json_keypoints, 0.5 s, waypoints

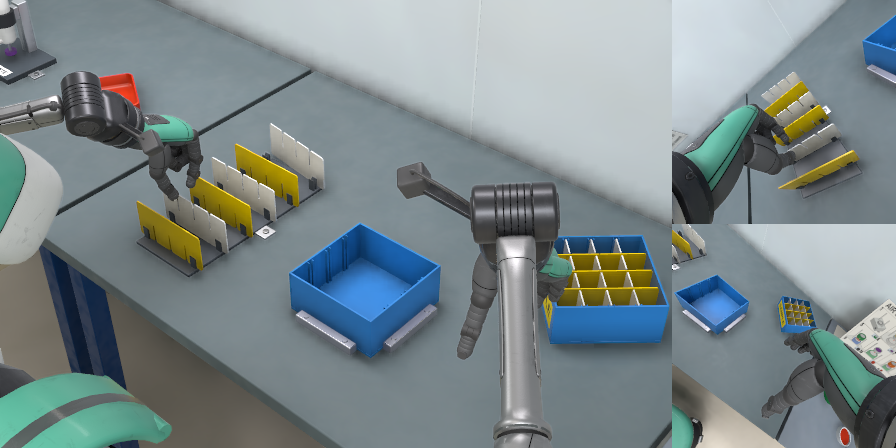R 521 -263 1026, -15 11 -98, 98 18 -13, 96, tips 15 -12 123, 21 106 124, 4 106 125, -13 107 122, -28 104 102. L 569 292 903, 9 1 -100, -100 0 -9, 8, tips 15 -31 125, 16 -63 126, 6 -44 74, -10 -40 66, -21 -39 59. Base. Camera -129 -658 1739, 57 54 -62, 67 -74 -2
{"right": {"points": [538.9, -276.4, 1144.0, 464.3, -273.4, 1033.6, 577.4, -252.4, 1018.7], "thumb": [14.9, -12.0, 123.1], "index": [21.1, 105.7, 124.2], "middle": [4.0, 106.3, 125.3], "ring": [-12.5, 106.7, 121.6], "little": [-28.1, 104.4, 102.2]}, "left": {"points": [558.4, 290.6, 1022.2, 554.9, 291.9, 901.5, 582.4, 291.9, 903.8], "thumb": [15.1, -30.6, 124.6], "index": [15.5, -62.7, 125.8], "middle": [6.1, -43.7, 74.1], "ring": [-9.8, -40.3, 66.1], "little": [-20.7, -39.5, 59.2]}, "base": [0.0, 0.0, 0.000]}

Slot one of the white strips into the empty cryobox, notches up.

{"left": {"points": [559.8, 290.0, 998.5, 560.0, 291.3, 878.1, 579.9, 291.3, 879.8], "thumb": [15.2, -38.6, 124.7], "index": [16.8, -54.8, 125.9], "middle": [6.0, -43.6, 74.1], "ring": [-9.8, -40.3, 66.3], "little": [-20.4, -39.5, 59.1]}, "base": [-0.2, -0.1, 0.000]}
